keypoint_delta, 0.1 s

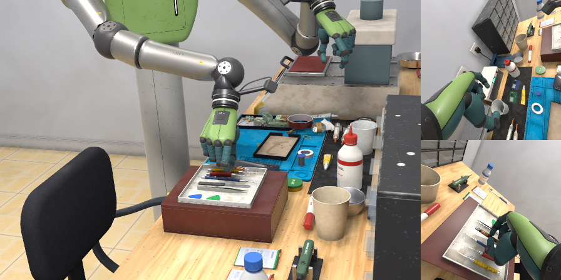R 5 541 1136, 3 100 -2, -30 -1 -96, 0, tips 18 38 106, 19 57 108, 6 45 64, -10 42 57, -22 41 52. L 290 390 1417, 1 100 0, -43 1 90, 40, tips 15 -9 115, 15 -85 117, 6 -43 74, -10 -41 66, -22 -39 59. Camera 644, -3 38 92, 100 7 0

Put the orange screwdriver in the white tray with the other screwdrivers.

R501512501502500504499500495t500503499i500497498m500500500r500500500l500500500 L500500500498500504502500496t500500500i500500500m500500500r500500500l501500500
